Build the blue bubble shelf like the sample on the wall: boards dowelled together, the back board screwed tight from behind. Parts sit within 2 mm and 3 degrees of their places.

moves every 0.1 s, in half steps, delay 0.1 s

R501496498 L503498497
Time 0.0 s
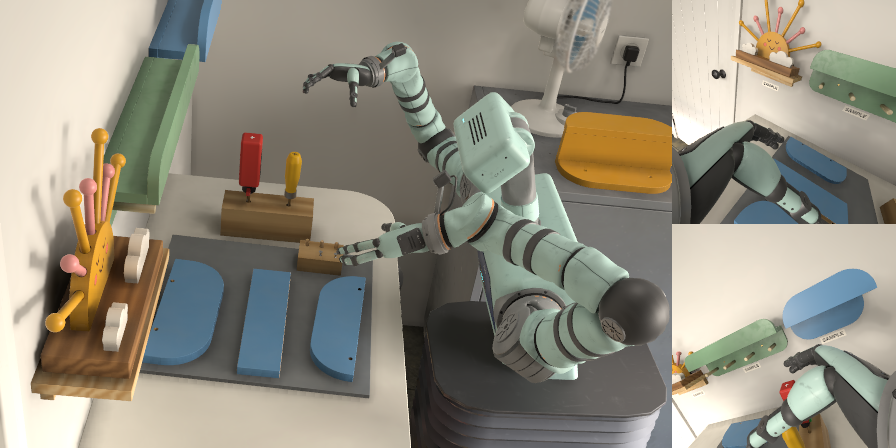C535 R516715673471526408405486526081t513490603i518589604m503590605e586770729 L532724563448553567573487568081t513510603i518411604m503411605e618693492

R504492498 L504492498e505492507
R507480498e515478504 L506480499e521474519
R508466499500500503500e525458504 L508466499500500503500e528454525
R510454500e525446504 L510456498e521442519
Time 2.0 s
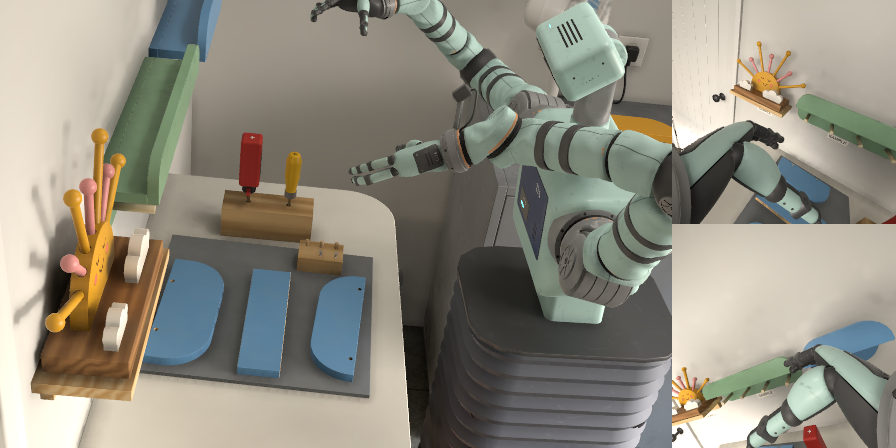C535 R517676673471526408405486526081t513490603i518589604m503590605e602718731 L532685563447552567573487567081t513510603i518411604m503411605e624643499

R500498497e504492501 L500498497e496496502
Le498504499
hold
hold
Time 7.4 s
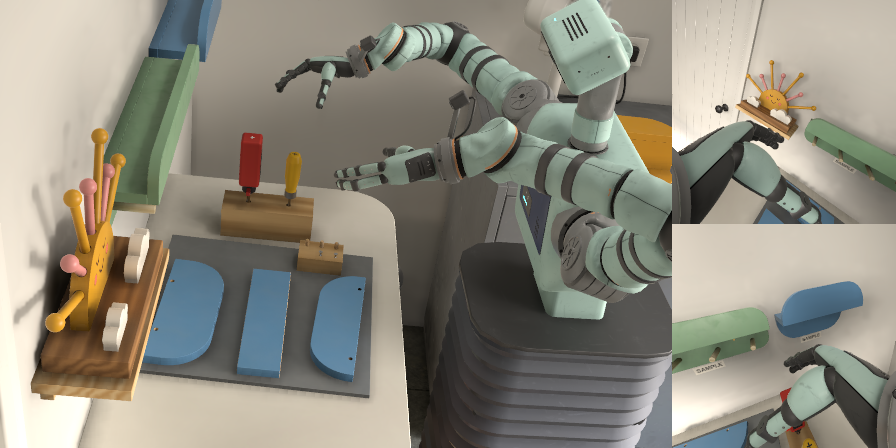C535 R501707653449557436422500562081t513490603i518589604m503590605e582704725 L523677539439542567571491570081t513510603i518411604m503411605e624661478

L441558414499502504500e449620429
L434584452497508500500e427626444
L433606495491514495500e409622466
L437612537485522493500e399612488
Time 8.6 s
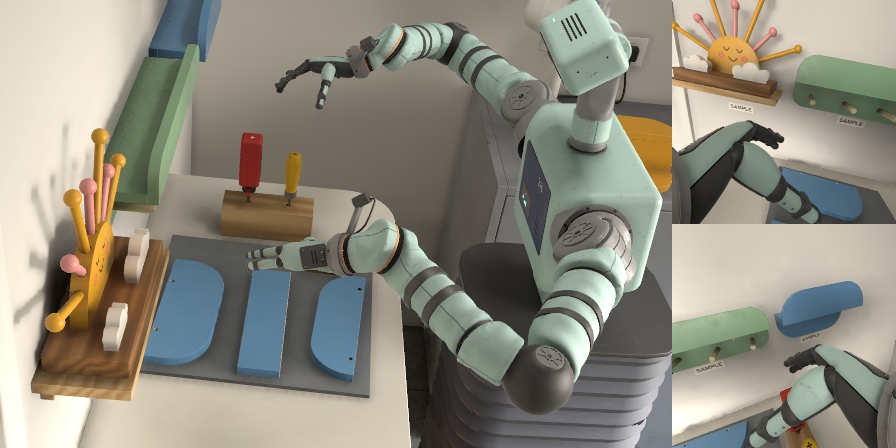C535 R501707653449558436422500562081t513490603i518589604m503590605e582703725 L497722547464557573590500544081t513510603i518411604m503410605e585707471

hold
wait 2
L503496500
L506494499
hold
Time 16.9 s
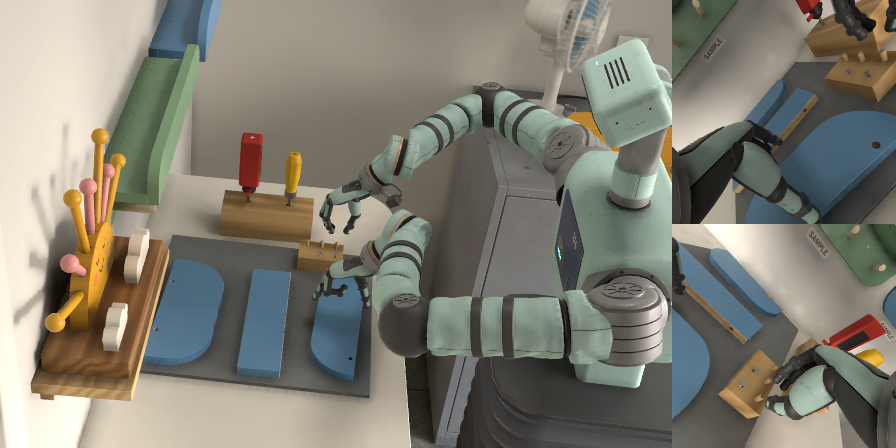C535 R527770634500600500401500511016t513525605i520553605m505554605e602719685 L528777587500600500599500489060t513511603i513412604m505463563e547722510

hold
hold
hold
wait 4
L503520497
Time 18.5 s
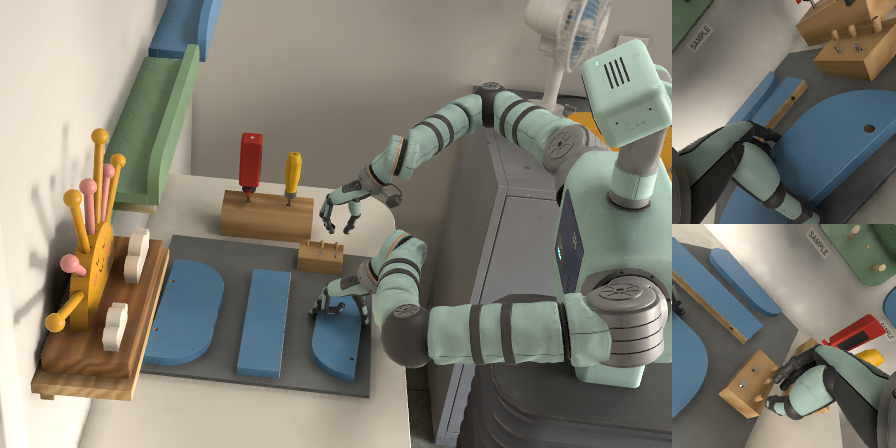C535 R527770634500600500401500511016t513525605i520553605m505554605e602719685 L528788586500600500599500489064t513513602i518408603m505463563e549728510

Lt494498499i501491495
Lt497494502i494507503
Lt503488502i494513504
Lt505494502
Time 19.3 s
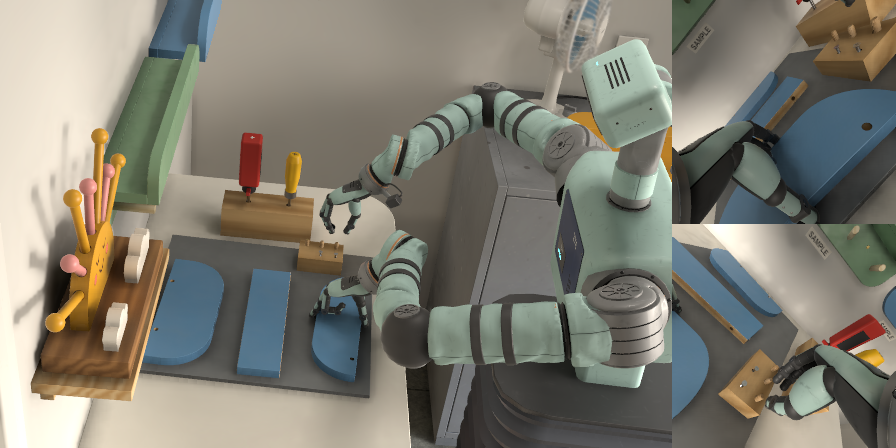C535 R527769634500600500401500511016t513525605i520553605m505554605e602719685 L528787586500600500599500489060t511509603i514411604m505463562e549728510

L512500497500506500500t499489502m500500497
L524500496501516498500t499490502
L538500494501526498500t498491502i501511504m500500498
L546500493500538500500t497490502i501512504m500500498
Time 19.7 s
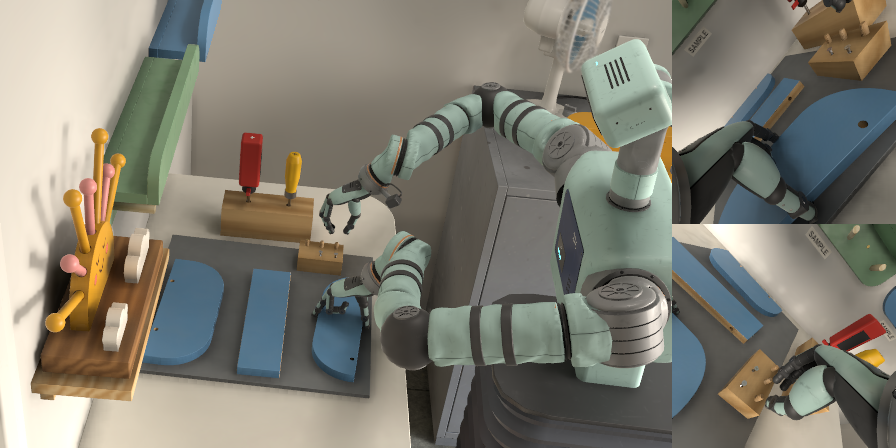C535 R527770634500600500401500511016t513525605i520553605m505554605e602719685 L531787586500600500598500481058t510506604i514408603m505463558e548728507

L549500490500552500500t497489501i501514504
L547500489500562500500t497486502m500500498e492488455
L538502487498574499500e492476450
L528500487498586499500t496486502i502512504e491468447
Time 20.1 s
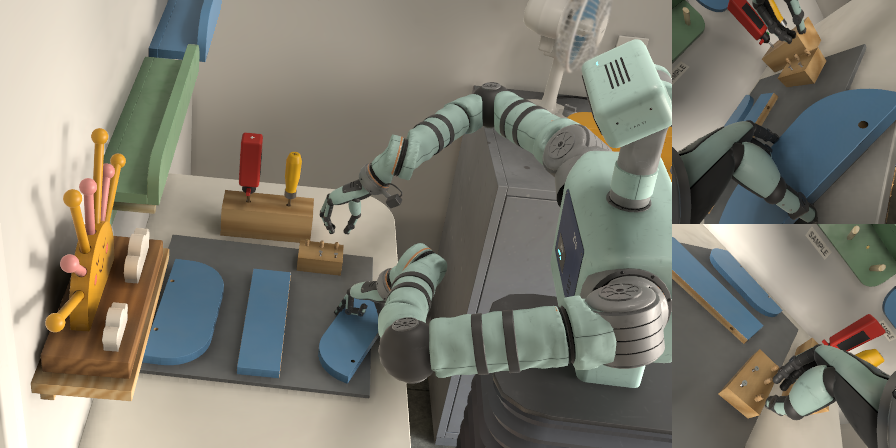C535 R527770634500600500401500511016t513525605i520553605m505554605e602719685 L541787585500600500583500444058t510507604i514410604m505463556e547725498

L518500484501594498500t497485502i502514504m500500499e490456451
L512502482500596497500t497484502i502516504
L505502484498582499500t498484502i501518505m500500498
L504500488501568498500t499483502e491422518
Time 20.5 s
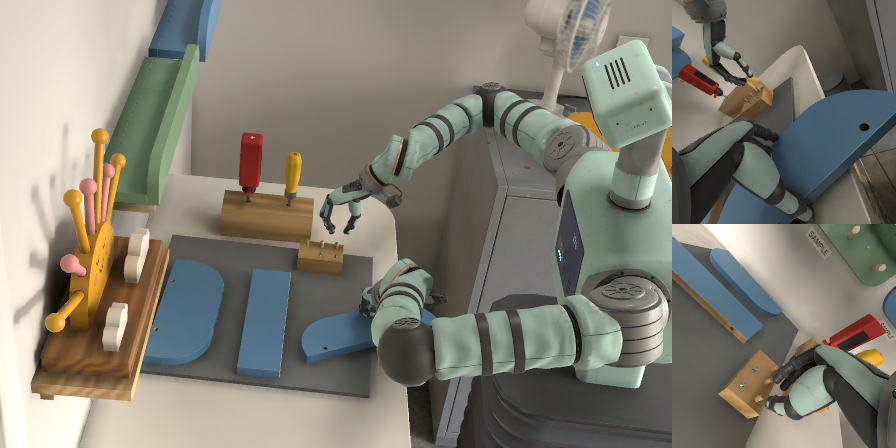C535 R527769634500600500401500511016t513525605i520553605m505554605e602719685 L544787582500600499529499404057t507506604i516409603m505463555e545713492

L503500487501562498500t500482502i500519504m500499498e493428531
L497502488499562502500e499496507
L497500488499566502500e505560484
L503500484498570499500
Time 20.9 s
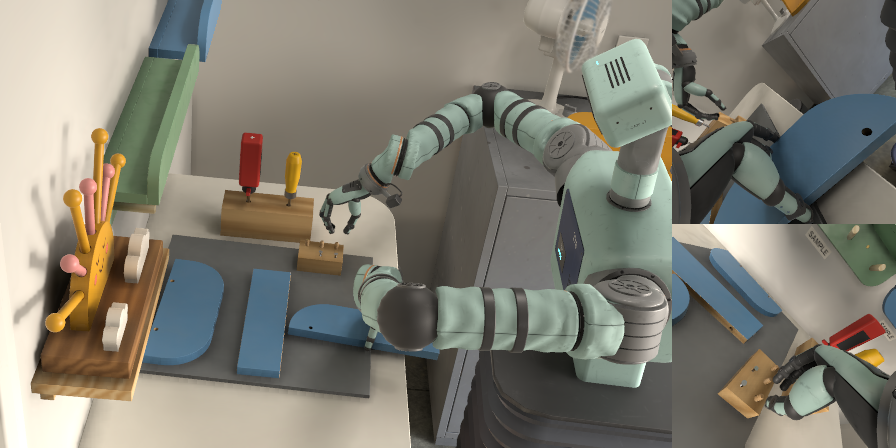C535 R527770634500600500401500511016t513525605i520553605m505554605e602719685 L544787580499600500483500401056t506505604i516410604m505462553e544711492

L495500483500582497500
L488500486500592497500
R503498500 L482500488500594500500t502482502
L473500489502590501500
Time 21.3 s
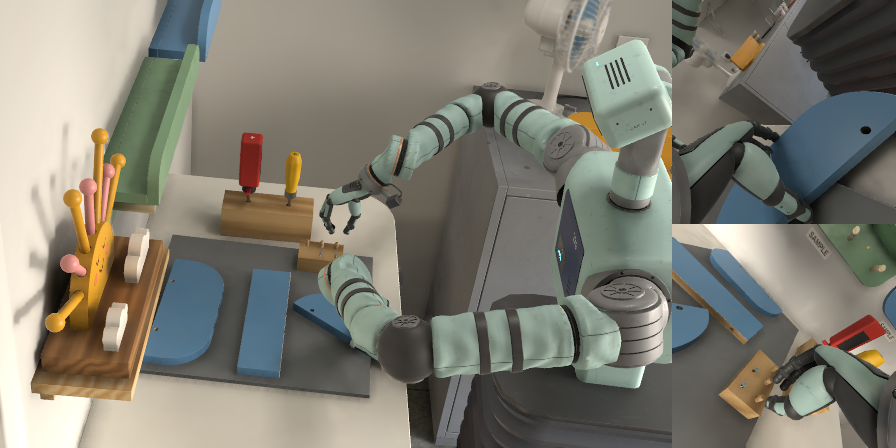C535 R527769634500600500401500511016t513525605i520553605m505554605e602719685 L542787576500600500428500431056t506505604i516411604m505462553e546722499

L469500491500582500500
L468498492500572500500
L469498493500558500500e522516584
L473500496499546502500t497482502i501518504e528520577
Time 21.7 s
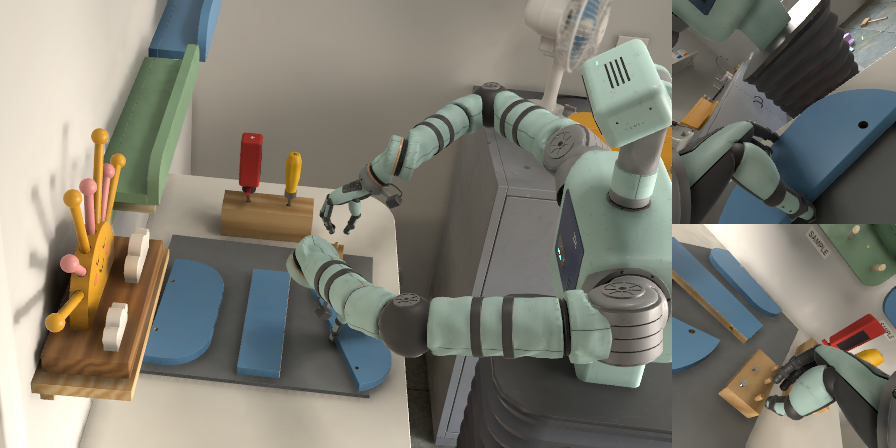C535 R527770634500600500401500511016t513525605i520553605m505554605e602719685 L534787575501600501402501480057t509505604i515411604m505462553e549724517

L480500497499534502500e526512564
L488500496499524502500e520504549
L495500496500514500500
hold
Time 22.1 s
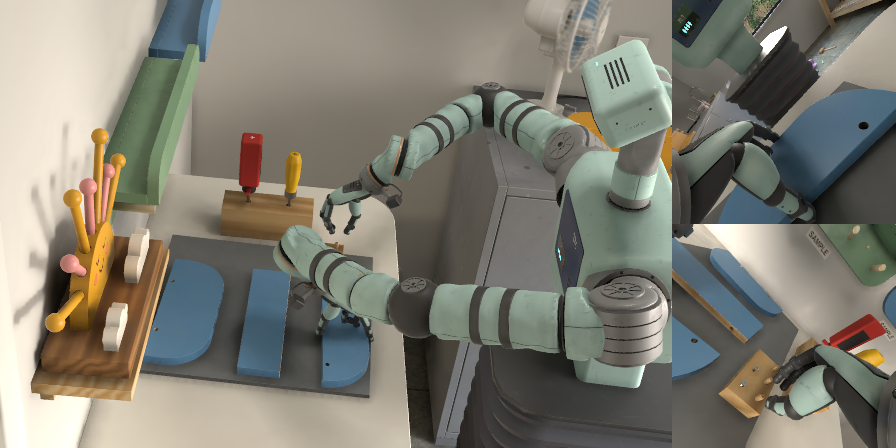C535 R527770634500600500401500511016t513525605i520553605m505554605e602719685 L530787575500600500400500502057t509506604i515411604m505462553e553726526

hold
hold
L503496497500500500500
hold
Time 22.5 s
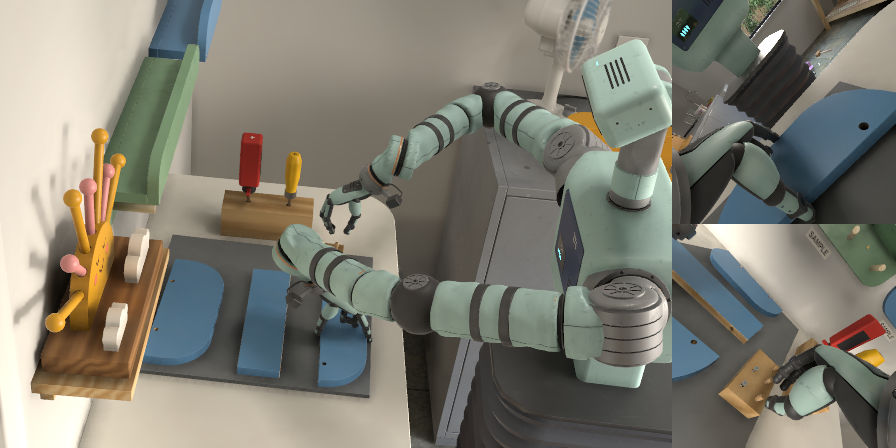C535 R527770634500600500401500511016t513525605i520553605m505554605e602719685 L530787575500600500400500502057t508506604i515411604m505462553e553726526

hold
L504498498
Lt500483502i500516504
Lt500493501i500507502
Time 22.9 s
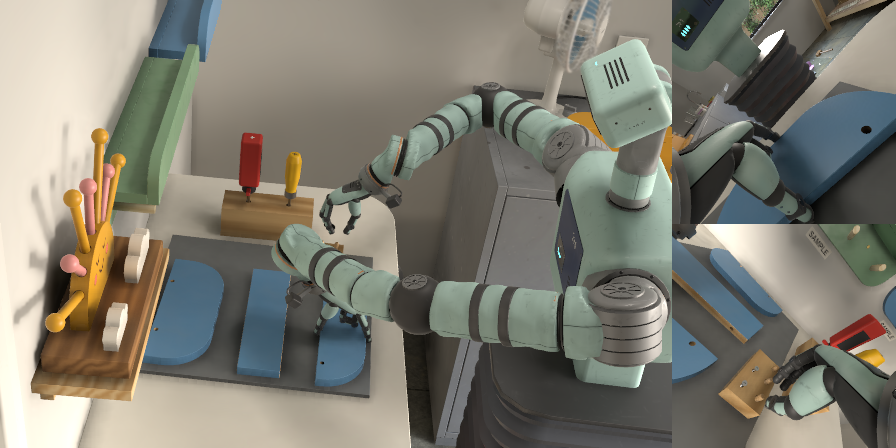C535 R527770634500600500401500511016t513525605i520553605m505554605e602719685 L530787575501600500400501502057t506506604i517411604m505462553e553726526

L505500497500502500500t501500500i499500500
Lt501501500i500499500
Lt501501500
Lt500501500i500499500
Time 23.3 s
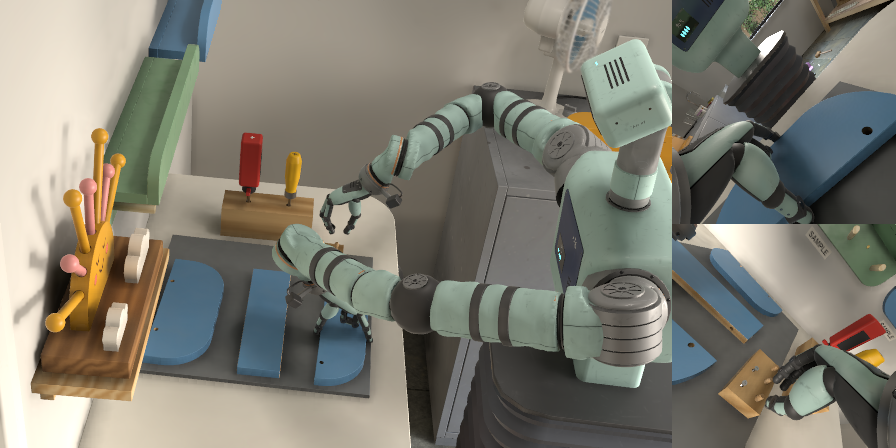C535 R527770634500600500401500511016t513525605i520553605m505554605e602719685 L530787575501600500400501503061t506508603i517408603m505462553e553726527

Lt500503499i500498499
Li500498499
Li500498499
Lt501501500
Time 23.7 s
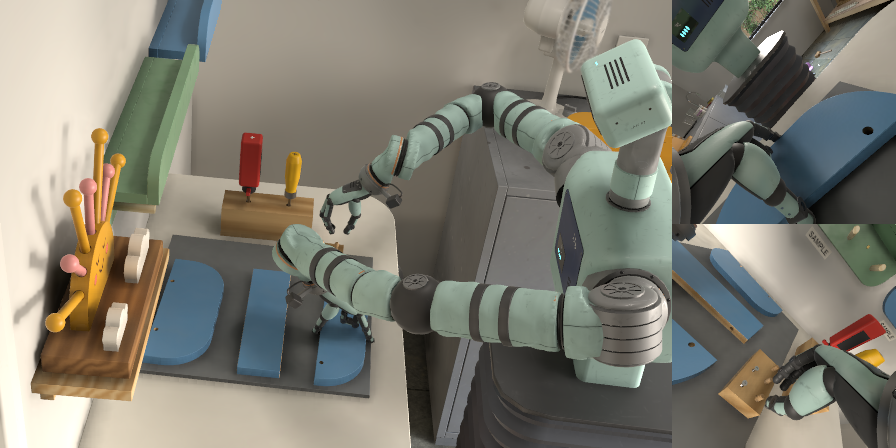C535 R527770634500600500401500511016t513525605i520553605m505554605e602719685 L530788575501600500400501503064t506511602i517407603m505462553e553726527

Li500498499
Lt500499501
Li500497499
L503496497
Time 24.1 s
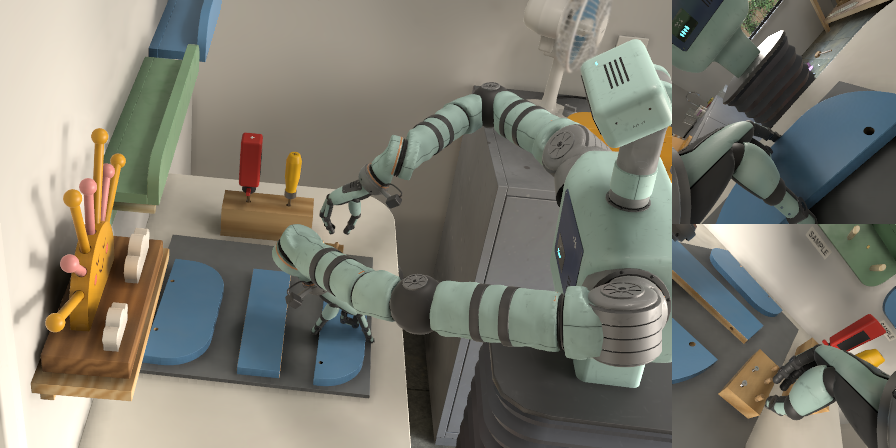C535 R527770634500600500401500511016t513525605i520553605m505554605e602719685 L530788575501600500400501503065t507512602i517407602m505462553e553726527

Li500498499e505506504
Li500501500
L503494497
L503486497
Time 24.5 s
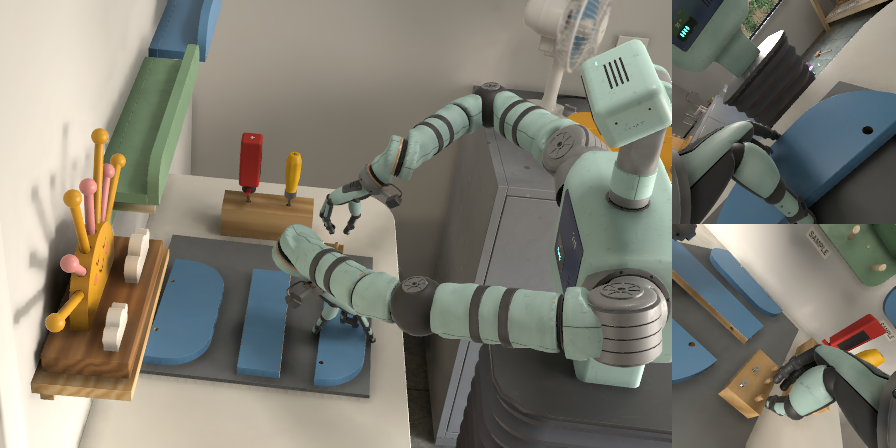C535 R527770634500600500401500511016t513525605i520553605m505554605e602719685 L530788575501600500400501503065t506511602i517406602m505462553e553727526

L505476497t501500500m500500501
L504464495t504500500i498502501m500501504
L503454497t505500501i497503502m500502506
L503456497500486500500i497504502m500501506
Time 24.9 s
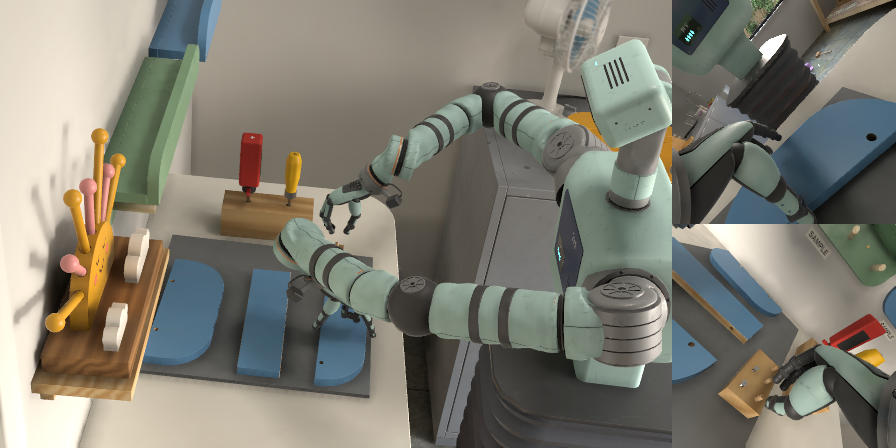C535 R527770634500600500401500511016t513525605i520553605m505554605e602719685 L530782575500600500400500503064t509511602i516407602m505463555e551723523

L503466497500466500500t503499501m500500505
L503480497500438500500i499502501m500500504
L503492497500412500500t501500500
L503498497502398501500
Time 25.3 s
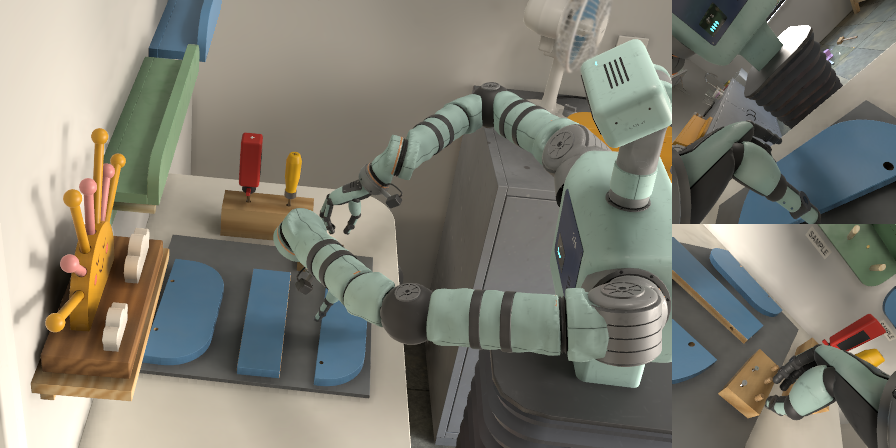C535 R527770634500600500401500511016t513525605i520553605m505554605e602719685 L530776575500600499405499468061t512510603i513410604m505464562e547724508

L503498497503396500500
L503498497503396500500
L501498498500394500500
L501498498500394500500
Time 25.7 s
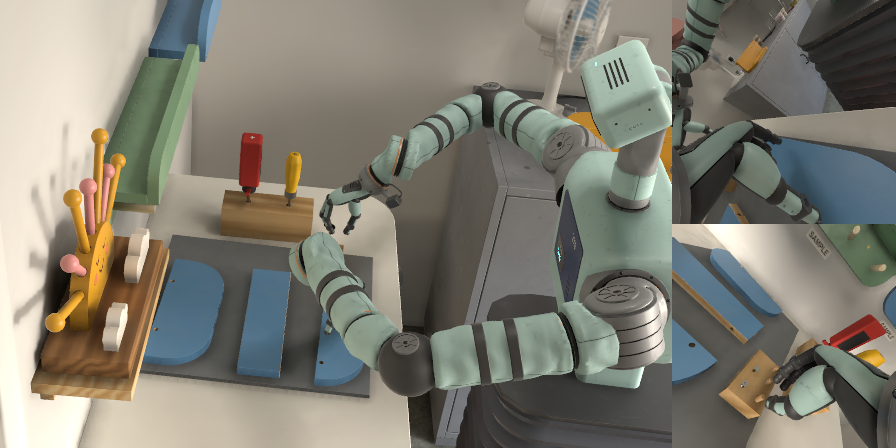C535 R527770634500600500401500511016t513525605i520553605m505554605e602719685 L530776574499600499456499410061t513511603i513411604m505464562e548726487

L503498497503396500500
L504498498503398500500
L504498498502398501500
L503496500502396501500
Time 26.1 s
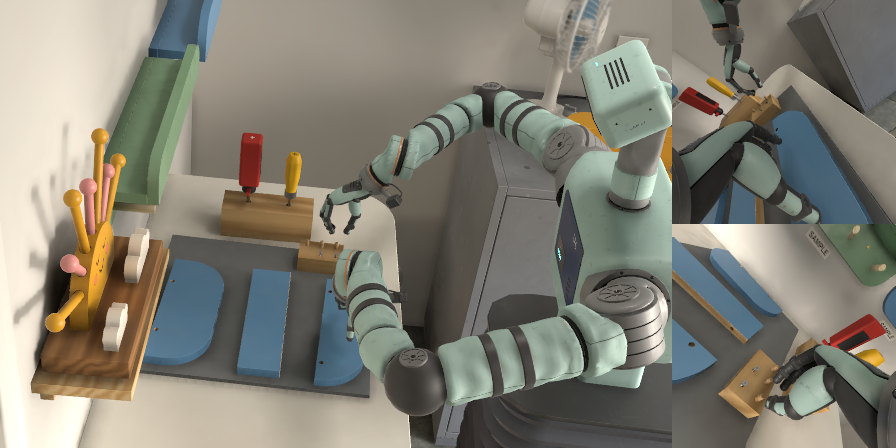C535 R527770634500600500401500511016t513525605i520553605m505554605e602719685 L530776574500600499533499406061t513511603i513411604m505464562e548722481

L500496500502394501500
L500496500502396501500
L500496500500400503500
L494492488504428501500
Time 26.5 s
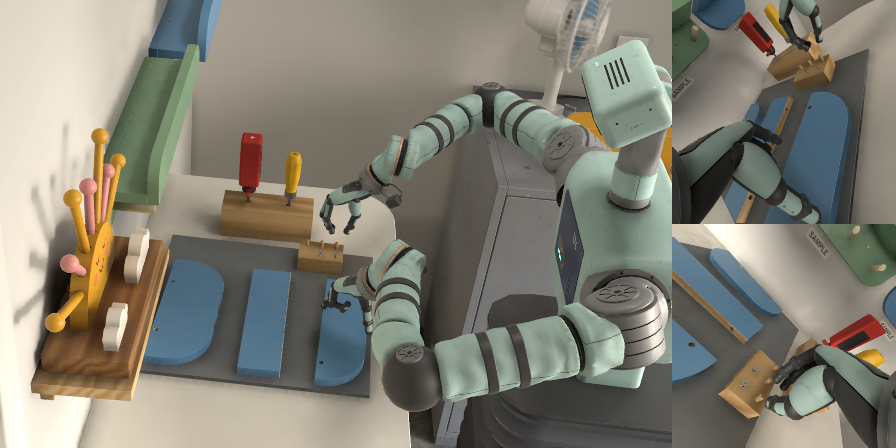C535 R527770634500600500401500511016t513525605i520553605m505554605e602719685 L530776575501600501590500456061t513511603i513411604m505464562e548726491

L487486472513464500500
L478480454521482499500
L472476439528484500500
L470474435533484501500
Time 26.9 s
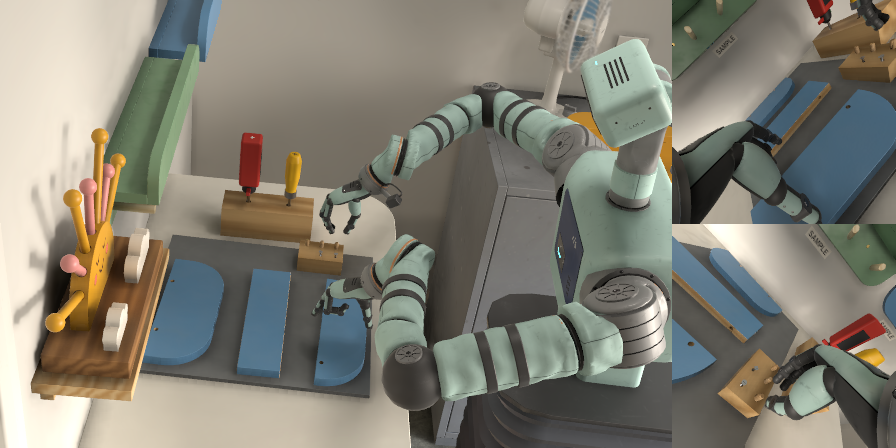C535 R527770634500600500401500511016t513525605i520553605m505554605e602719685 L526773568500599513599502484061t513511603i513411604m505464562e550728480

L470472438533484501500
L469472439533484501500
L469474439533484501500
L470476438531484499500
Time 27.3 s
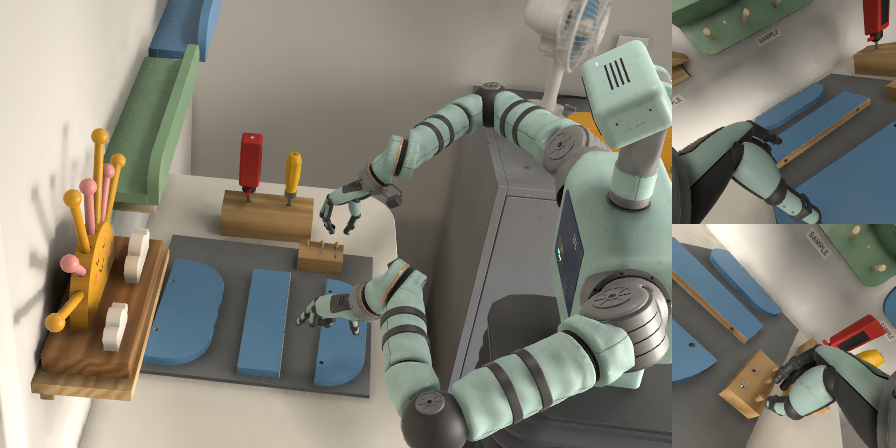C535 R527770634500600500401500511016t513525605i520553605m505554605e602719685 L519767555496592538600505497061t513511603i513411604m505464562e558729462

L470474438533484501500
L469474439533484501500e543494440
L470474438533484501500e544492445
L472476442530484501500e543496453
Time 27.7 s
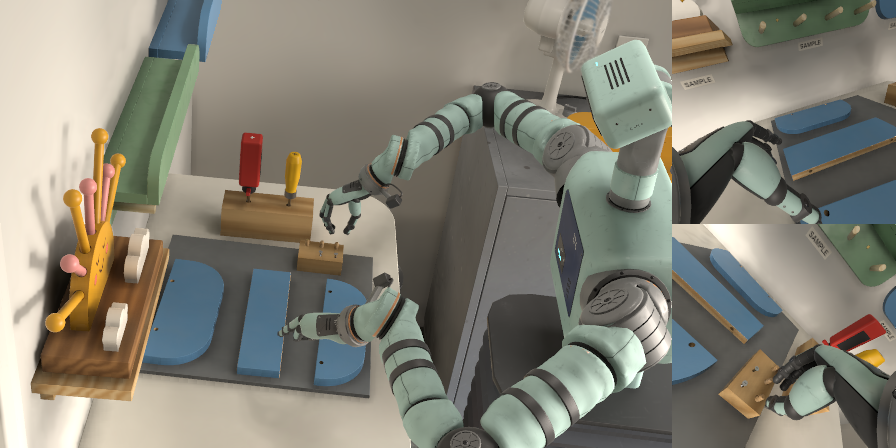C535 R527769634500600500401500511016t513525605i520553605m505554605e602719685 L512762542491580559599504511061t513511603i513411604m505464562e568728448

L476478447530486501500e538500462
L478482457526488500500
L483486466518490499500
L491490480510494500500
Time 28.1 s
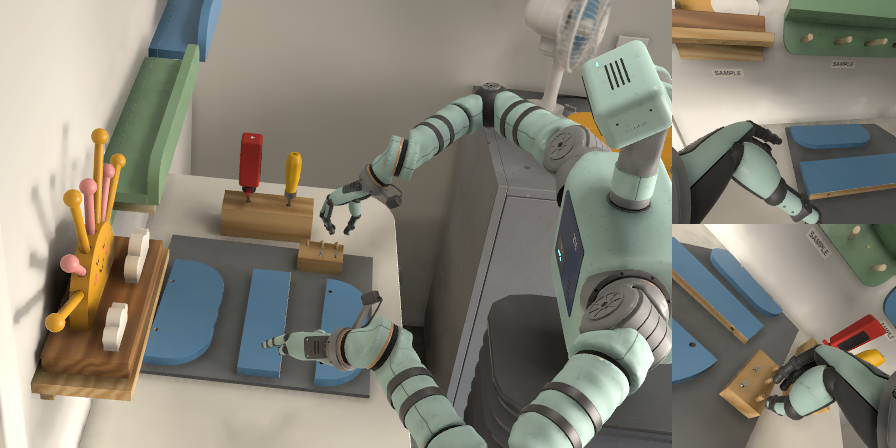C535 R527770634500600500401500511016t513525605i520553605m505554605e602719685 L506757532484567573598500521061t513511603i513411604m505464562e575727441

L498494493504498501500
hold
hold
hold
L503498500
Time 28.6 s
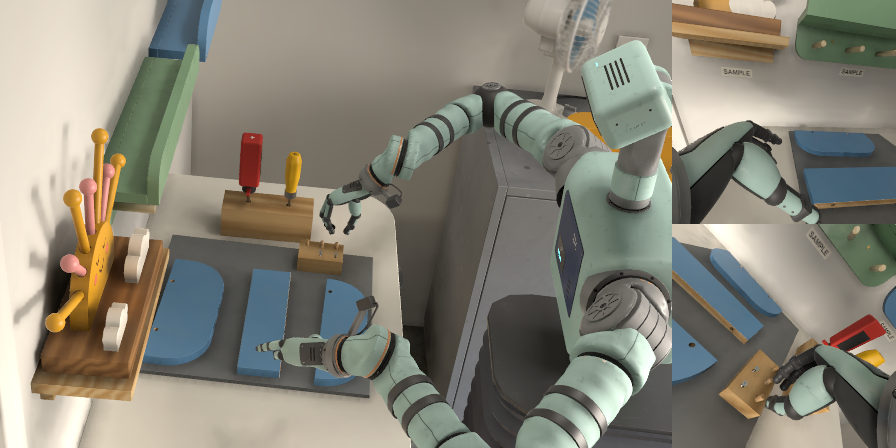C535 R527770634500600500401500511016t513525605i520553605m505554605e602719685 L505756530483564575597500523061t513511603i513411604m505464562e575727440

hold
L503498503
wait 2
R503514500500498500500 L503498500
R501530498500496500500
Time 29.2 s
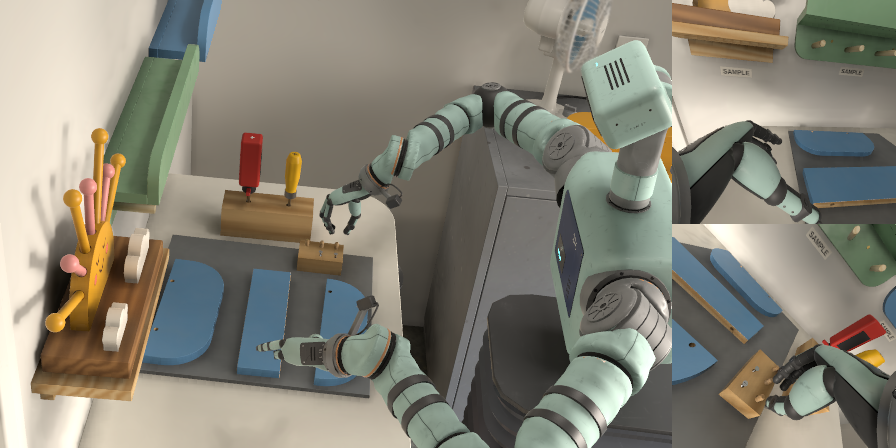C535 R527770634500600500401500511016t513525605i520553605m505554605e602719685 L505756531483564575597500523061t513511603i513411604m505464562e575728440

R500530500500496500500
R502526501500496500500
R503520500
R501512498
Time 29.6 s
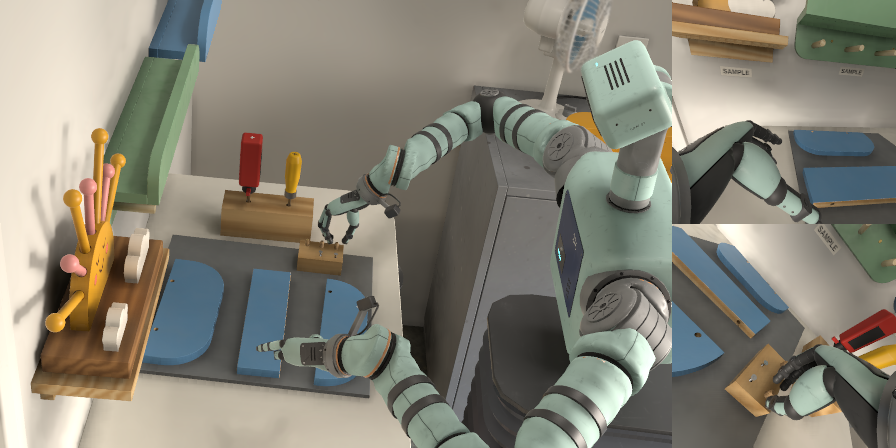C535 R527777634500600500400500508016t513525605i520553605m505554605e603723685 L505757531483564575597500523061t513511603i513411604m505464562e575728440

R501506498
hold
hold
hold
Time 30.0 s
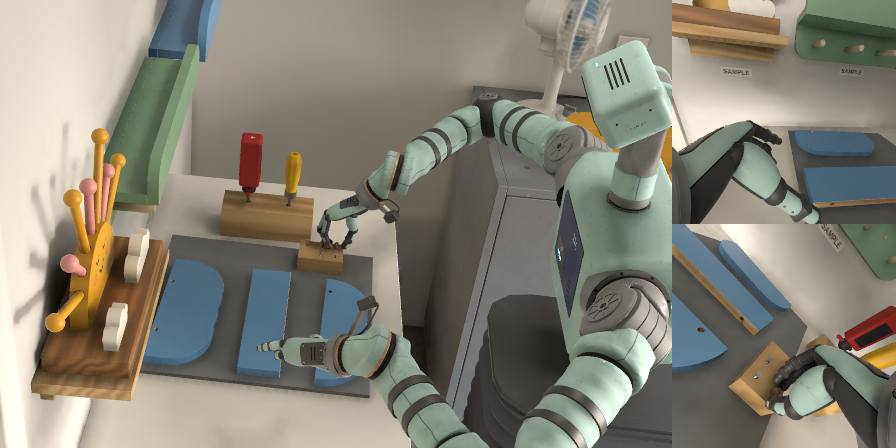C535 R527779634500600500400500508016t513525605i520553605m505554605e603724684 L505757531483564575597500523061t513511603i513411604m505464562e575728440

hold
R502496501
hold
R503496503
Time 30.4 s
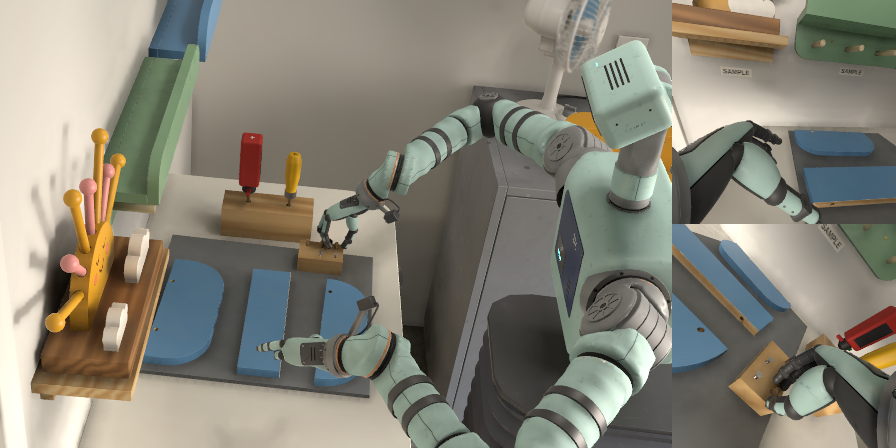C535 R527779634500600500400500508016t513525605i520553605m505554605e603724685 L505757531483564575597500523061t513511603i513411604m505464562e575728440

hold
hold
R501498498
Rt500504500i500497500m500497500
Rt500506500i500495500m500495500
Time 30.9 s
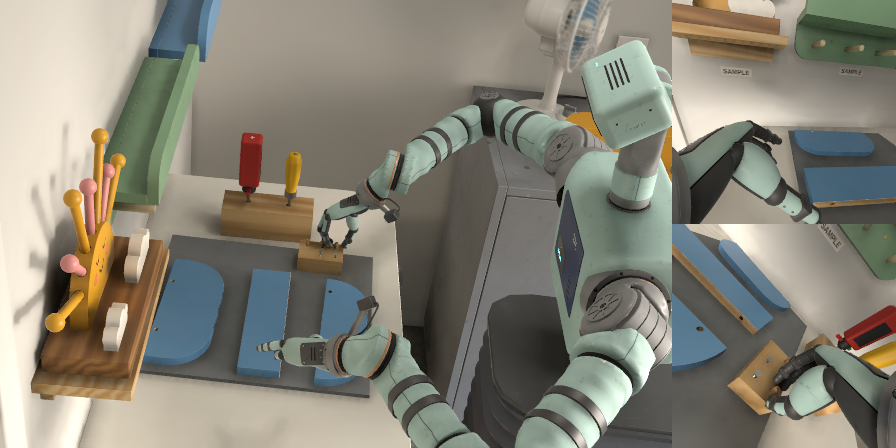C535 R527779634500600500400500508015t513525605i520553606m505553605e603724685 L505757531483564575597500523061t513511603i513411604m505464562e575728440

Rt500506500i500494500m500494500
Rt500506500i500494500m500494500
Rt500505500i500494500m500494500
Rt500505500i500494500m500494500
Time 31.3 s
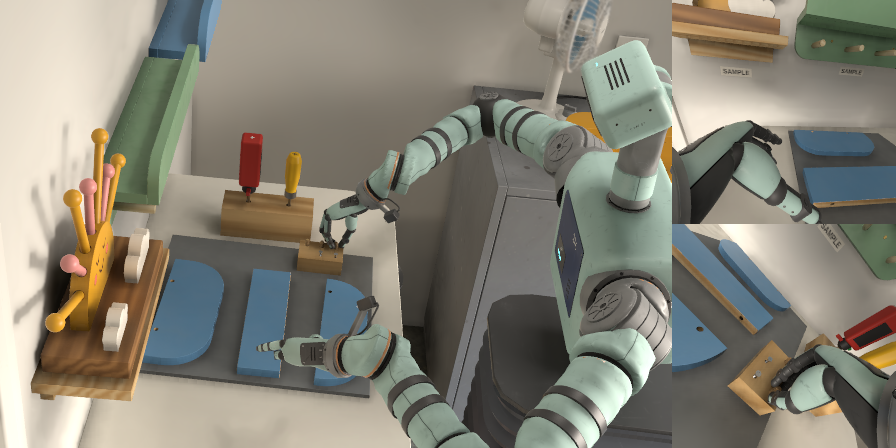C535 R527779634500600500400500508003t513531605i520547606m505547606e603724685 L505757531483564575597500523061t513511603i513411604m505464562e575728440

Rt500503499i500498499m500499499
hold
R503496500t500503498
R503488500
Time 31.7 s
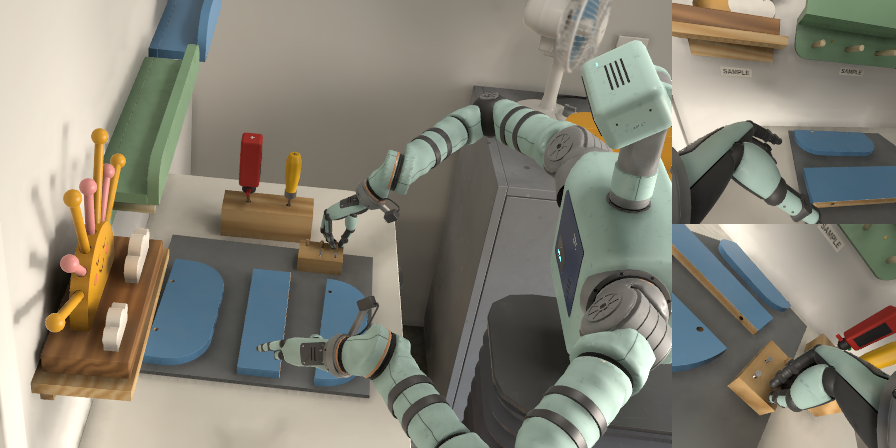C535 R527779634500600500400500508001t513532605i520546606m506546605e603724685 L505757531483564575597500523061t513511603i513411604m505464562e575728440

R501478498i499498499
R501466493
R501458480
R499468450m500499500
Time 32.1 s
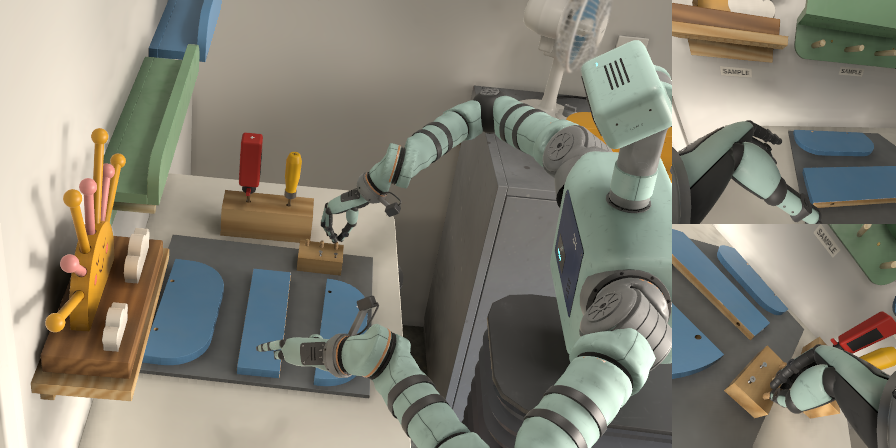C535 R527772632500600500400500508000t513534604i520544605m505546605e601721685 L505757531483564575597500523061t513511603i513411604m505464562e575728440

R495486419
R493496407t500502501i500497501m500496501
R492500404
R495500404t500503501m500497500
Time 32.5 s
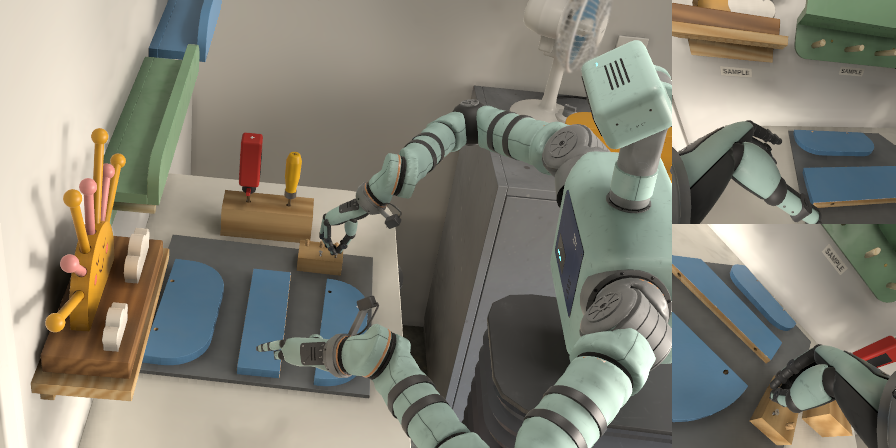C535 R525771613500600500400500508000t513535605i520543606m506543606e588728675 L505757531483564575597500523061t513511603i513411604m505464562e575728441

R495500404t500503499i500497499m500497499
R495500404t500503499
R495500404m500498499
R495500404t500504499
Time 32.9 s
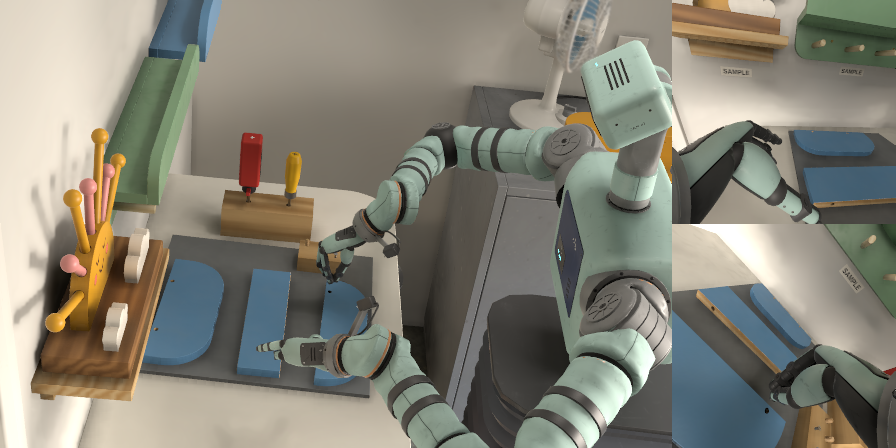C535 R523772592500600500400500508000t513535605i520542605m506542606e574734660 L505757531483564575597500523061t513511603i513411604m505464562e575728440

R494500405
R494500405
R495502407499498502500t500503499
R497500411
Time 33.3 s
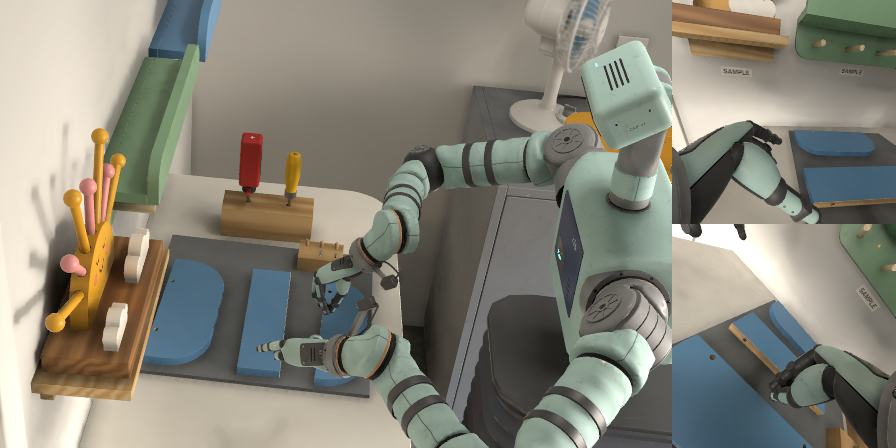C535 R521773570500600500400500508000t513535605i520542605m506542606e565737641 L505757531483564575597500523061t513511603i513411604m505464562e575728440

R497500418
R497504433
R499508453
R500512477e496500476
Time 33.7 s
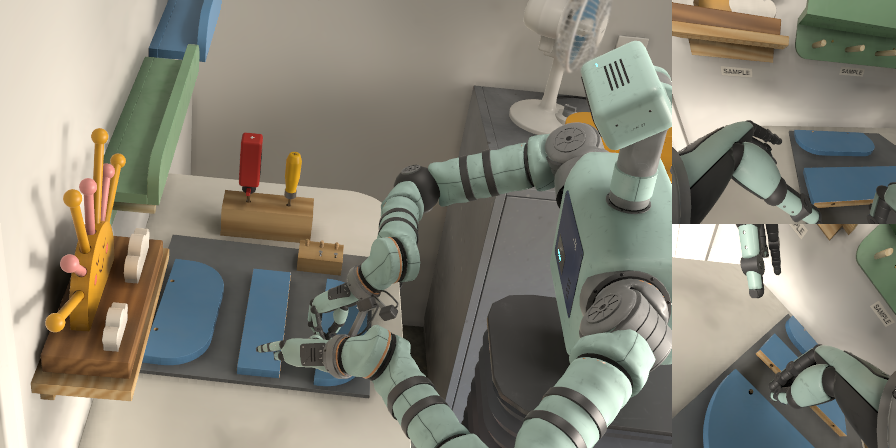C535 R520774555500600500400500507000t513535605i520542605m506542606e561738626 L505757530483564575597500523061t513511603i513411604m505464562e575728440

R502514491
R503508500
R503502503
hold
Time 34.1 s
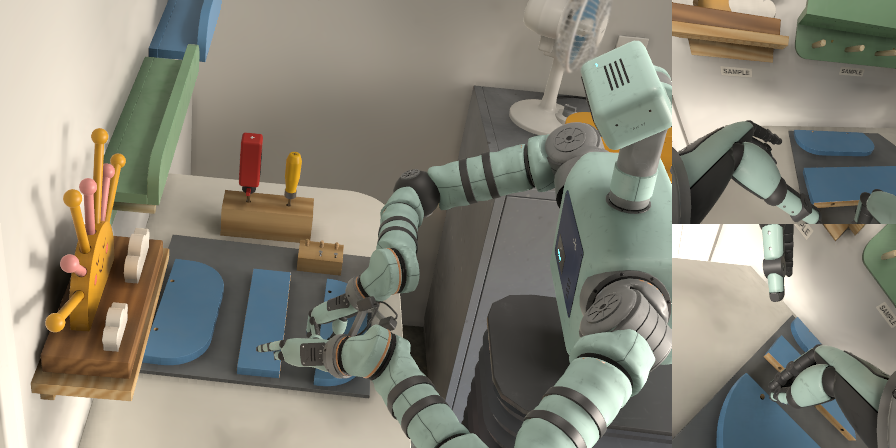C535 R520777554500600500400500507000t513535605i520542605m506542606e561739625 L505757531483564575597500523061t513511603i513411604m505464562e575728440

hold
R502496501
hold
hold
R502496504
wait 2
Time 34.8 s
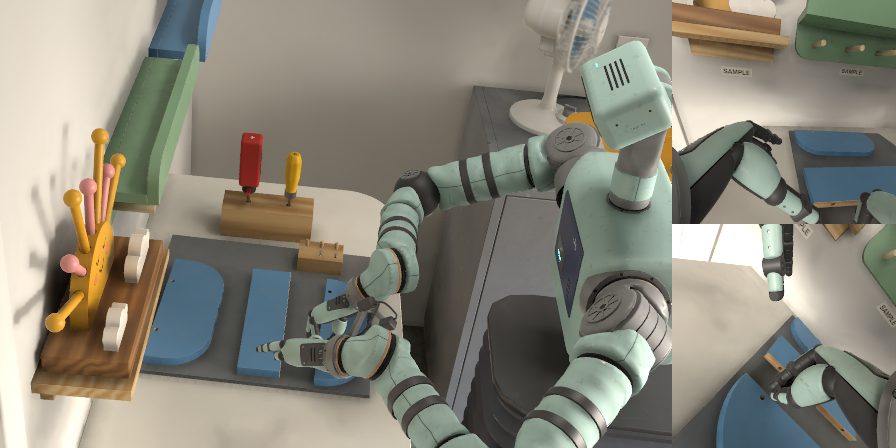C535 R520777554500600500400500507000t513535605i520542605m506542606e561739625 L505757531483564575597500523061t513511603i513411604m505464562e575728440

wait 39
R503496505
R506486525t500502499i499500500m499500499
R507476549t500497500i500505501m500505500
R507470575t500492500i500510501m500510500
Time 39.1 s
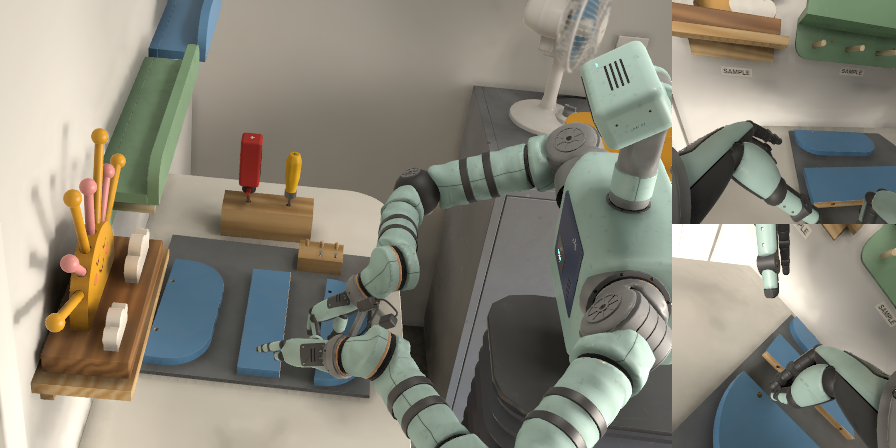C535 R521775558500600500400500507000t513535605i520543606m505543606e562738631 L505757530483564575597500523061t513511603i513411604m505464562e575728440

R507468593t500490500i501511500m500510500
R510476600t500492500i500508499
R511486601
R510492603
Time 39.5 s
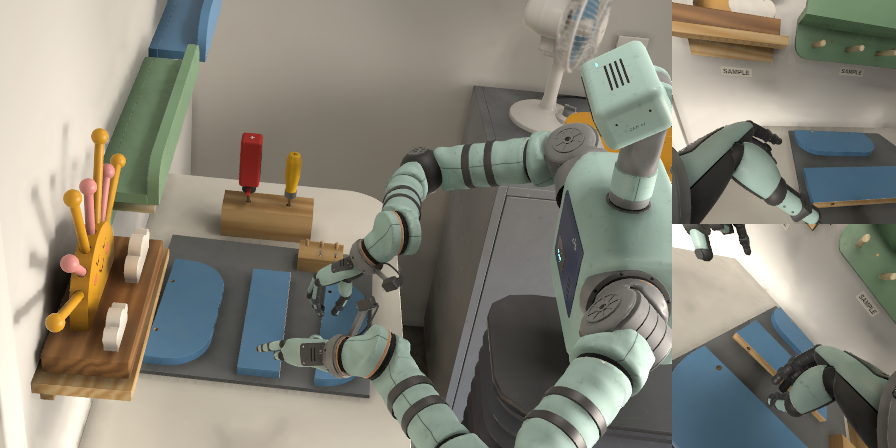C535 R522770578499600499400499507014t513526605i520553605m505553605e568735650 L505757531483564575597500523061t513511603i513411604m505464562e575728440

R510496603
R510500603
R511500601
R511498601
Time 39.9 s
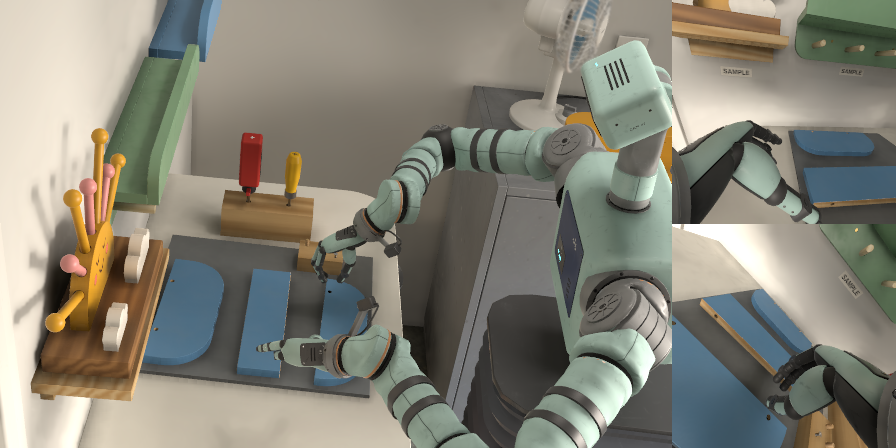C535 R524770600500600499400500507016t513525605i520554605m505553605e581732669 L505757531483564575597500523061t513511603i513411604m505464562e575728440

R510498600
R509498597
R510498590
R508498573
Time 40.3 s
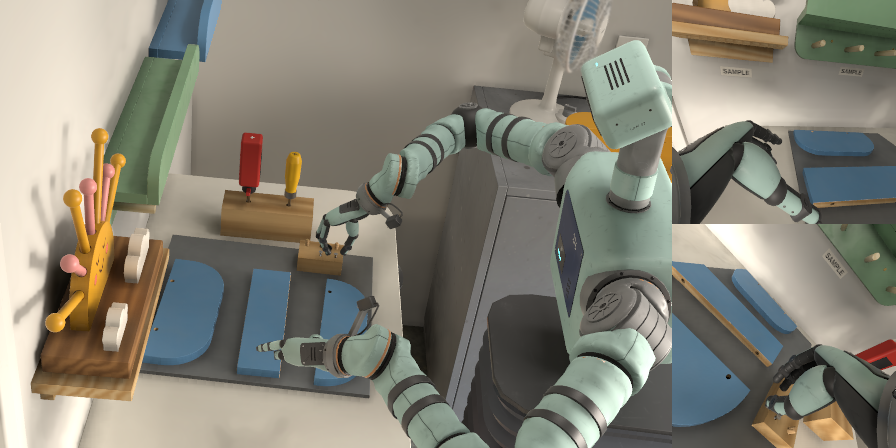C535 R526770622500600499400500507016t513525605i520554605m505553605e597725682 L505757531483564575597500523061t513511603i513411604m505464562e575728440

R506498553
R504498537
R503498525
R503496515
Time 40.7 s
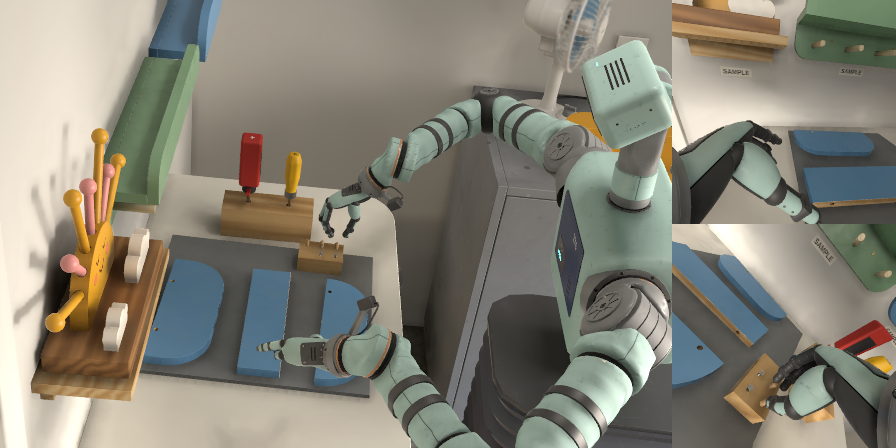C535 R527770633500600500400500507016t513525605i520554605m505553605e603721685 L505757531483564575597500523061t513511603i513411604m505464562e575728440

hold
hold
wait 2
R501498498
R503500497
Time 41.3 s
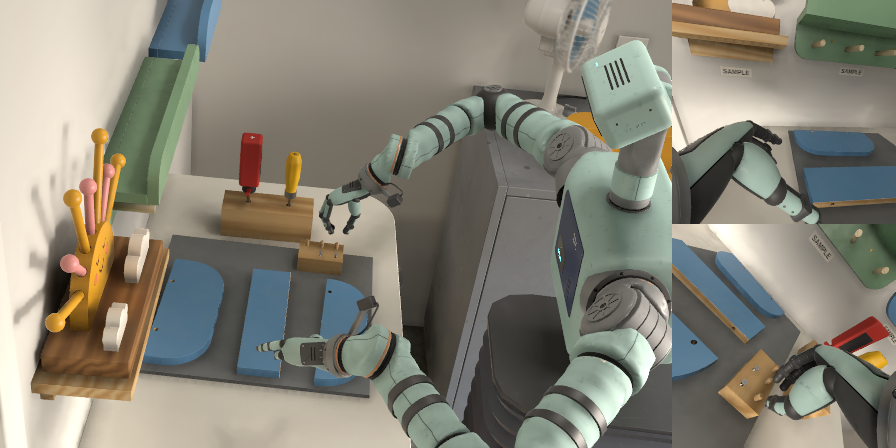C535 R527770634500600500400500507016t513525605i520554605m505553605e603720686 L505757531483564575597500523061t513511603i513411604m505464562e575728440

hold
hold
hold
R501512498
